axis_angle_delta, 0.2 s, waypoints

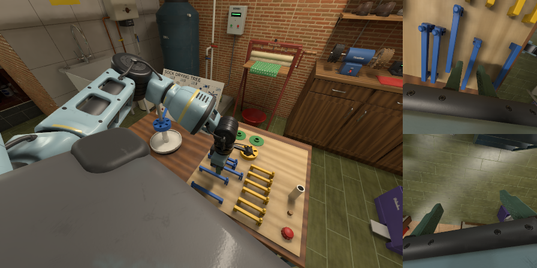R 367 -404 1197, 1 1 -100, 86 51 1, 110. L 419 205 910, 0 0 -100, -98 -20 0, 28. Base. Head 39 44. Camera 107 51 1424, 56 46 -69, 63 -78 0

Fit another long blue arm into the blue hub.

right position: 0.0 0.1 0.0; rotation: -0.15 -0.99 -0.02 0.7
left position: -0.2 -0.8 -0.4; rotation: -0.09 -0.05 -0.99 2.5
base: -0.1 0.0 0.0
head: -0.1 0.0
